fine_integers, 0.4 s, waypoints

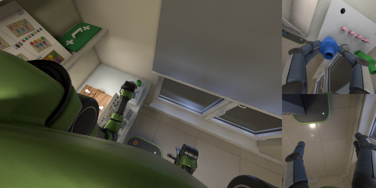R 152 -219 70, 11 0 -99, 99 0 11, 126, tips 0 -75 146, 12 74 147, -12 74 147. L 468 284 146, 0 0 -100, 93 38 0, 42, tips 0 30 145, 12 -29 147, -12 -29 146. Base. Head 25 62. Camera 90 27 991, 42 20 -88, 42 -91 0
15243,-21945,6962,21618,21707,1159,12610,0,-7486,14558,1152,7366,14673,-1151,7366,14673,46833,28431,14647,17510,26049,-5,4174,0,3029,14522,1151,-2854,14662,-1151,-2857,14634,0,0,0,4357,10816

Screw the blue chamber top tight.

15213,-21934,6965,21615,21703,1177,12610,0,-7483,14560,1151,7360,14675,-1151,7360,14675,46784,28484,14691,17367,26145,-29,4349,0,3202,14537,1152,-3010,14664,-1151,-3013,14635,0,9,1,4370,10817
